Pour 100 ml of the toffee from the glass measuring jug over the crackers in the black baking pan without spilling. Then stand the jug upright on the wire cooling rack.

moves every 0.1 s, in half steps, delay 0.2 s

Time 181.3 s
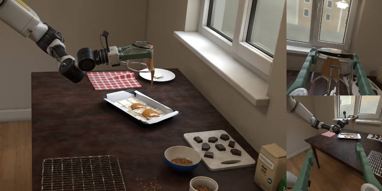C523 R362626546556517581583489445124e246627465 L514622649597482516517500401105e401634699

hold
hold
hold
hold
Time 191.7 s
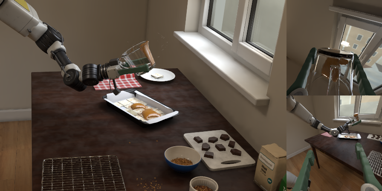C523 R362626546556517581583489445124e246627465 L515632632594470484517500599105e400634701

L464522402505518518500e508500486
L463524400506516520500e507504481
L463522403506516517500e507504476
L464524404506516517500e507506470
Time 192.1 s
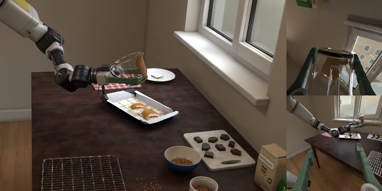C523 R362626546556517581583489445124e246627465 L507638610594484471530500596105e401634698

L464528404506516517500e506508465
L463530403506516514500e506508459
L463528403504514513500e505510455
L464530404506514514500e505510452
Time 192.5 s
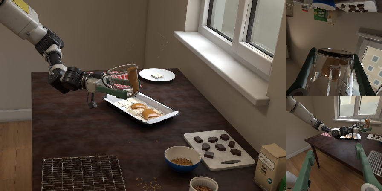C523 R362626546556517581583489445124e246627465 L499645589592497460540500592105e402636691

L464532404507514513500e502510449
L464530407506512511500e502510443
L464534407504512510500e499510441
L463536406506512508500e496510438
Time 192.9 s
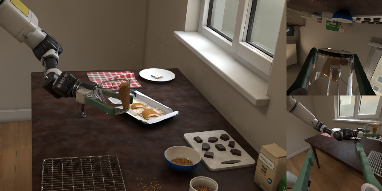C523 R362626546556517581583489445124e246627465 L492651570587506452548500588105e402639680

L464536407506512508500e496508435
L463538409506512508500e492508434
L463536409504510507500e490504429
L463536409504510507500
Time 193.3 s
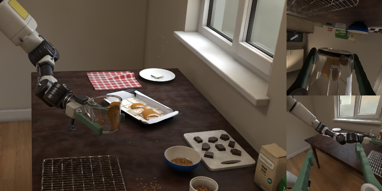C523 R362626546556517581583489445124e246627465 L484661547582514444556499583105e401641666

L463538409506510508500
L464536410506512508500
L466536417504510507500
L470538427506508506500
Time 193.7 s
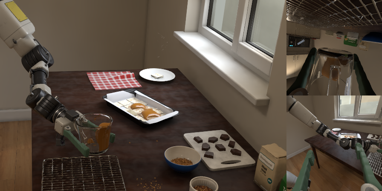C523 R362626546556517581583489445124e246627465 L476669527576520439563500578105e398642650

L475540440504508504500
L482542458503506503500
L490536479
L497524494
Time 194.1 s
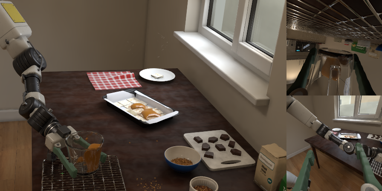C523 R362626546556517581583489445124e246627465 L470679512572525435567499574105e394640635

L499510501
hold
hold
hold
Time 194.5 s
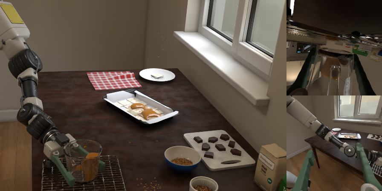C523 R362626546556517581583489445124e246627465 L469684510571525434568499573105e391640630

L500498500
hold
hold
hold
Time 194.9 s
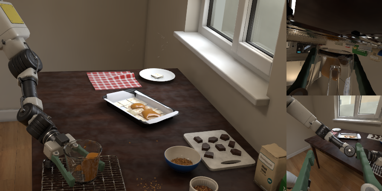C523 R362626546556517581583489445124e246627465 L469684510571525434568499573105e391640630

hold
hold
hold
hold
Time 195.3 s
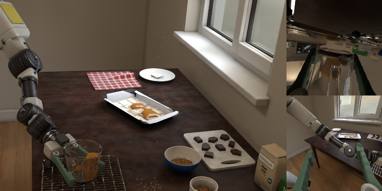C523 R362626546556517581583489445124e246627465 L469684510571525434568499573105e391640630

hold
L499508501
L499518501
L500520500
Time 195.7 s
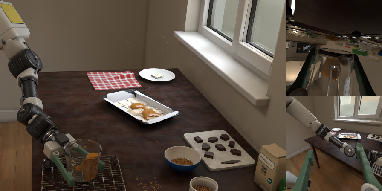C523 R362626546556517581583489445124e246627465 L469684510571525434568499573105e391640630

L500516500
L499512501
L499510501501500501519
hold
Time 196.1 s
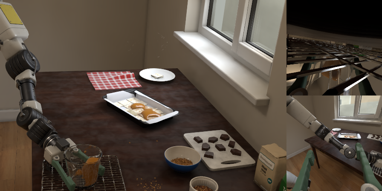C523 R362626546556517581583489445124e246627465 L469688510571525434568499573105e389640627

hold
hold
L500504500500500500500
hold
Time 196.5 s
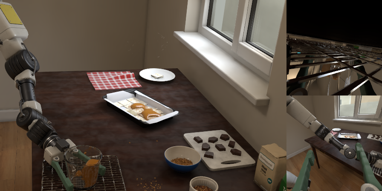C523 R362626546556517581583489445124e246627465 L469689510571525434568499573116e389640627

hold
hold
hold
hold
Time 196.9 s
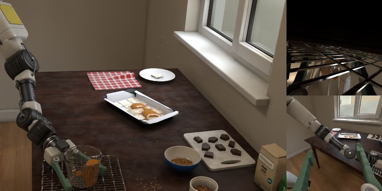C523 R362626546556517581583489445124e246627465 L469689510571525434568499573124e388640626

L501502501
hold
hold
hold
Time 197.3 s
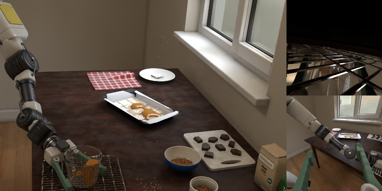C523 R362626546556517581583489445124e246627465 L470689510571525434568499573124e388640626

hold
hold
L486496512
L472490526
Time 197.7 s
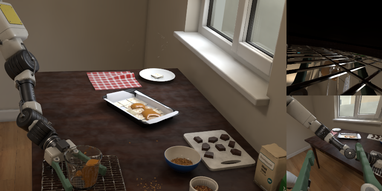C523 R362626546556517581583489445124e246627465 L470689510571525434568499573124e388640626

L460486539
L450480546
L444482549
L446480548
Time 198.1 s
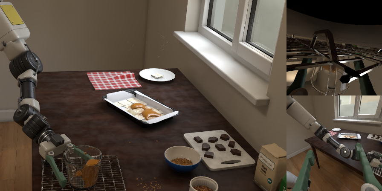C523 R362626546556517581583489445124e246627465 L463687517571526435568499574124e390644636

L447478549
R500500500 L448474548
L454456542
L462438533
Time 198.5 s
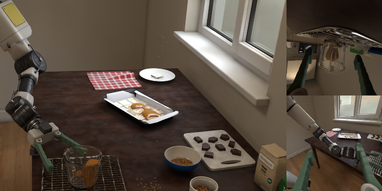C523 R362626546556517581583489445124e246627465 L451682528571526435568499573124e390649652

L474444522
L485458513
L494476506
hold
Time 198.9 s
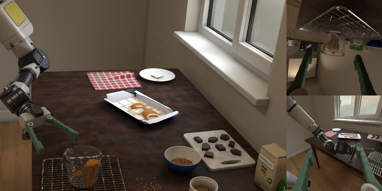C523 R362626546556517581583489445124e246627465 L443671534571526434568500573124e391649662

hold
hold
hold
hold
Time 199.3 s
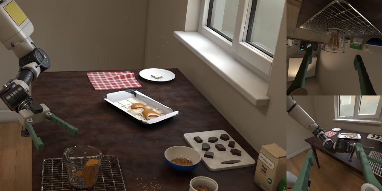C523 R362626546556517581583489445124e246627465 L443669535571526434568499573124e392649663

hold
L499500499
hold
hold
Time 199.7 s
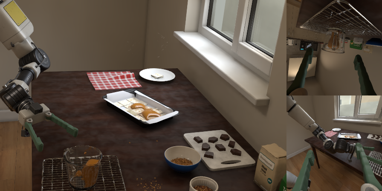C523 R362626546556517581583489445124e246627465 L443669535571525434568499573124e391649663

hold
hold
hold
hold
